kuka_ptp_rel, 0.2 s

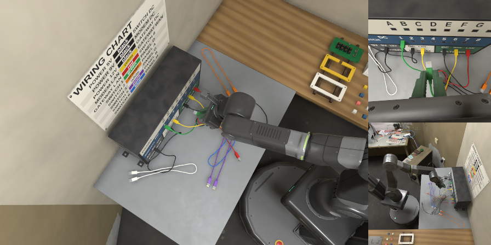R joints -24 29 83 -1 38 2, 630 174 966, 46 19 -87, 38 -92 0, 12. Torso joints 358. Base. Camera 436 434 1878, 23 -20 -95, -68 -73 -1

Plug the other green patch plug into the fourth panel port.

PTP_REL {A1 -0.48, A2 2.82, A3 -4.72, A4 -4.66, A5 2.04, A6 8.05}
GRIP(0.4)
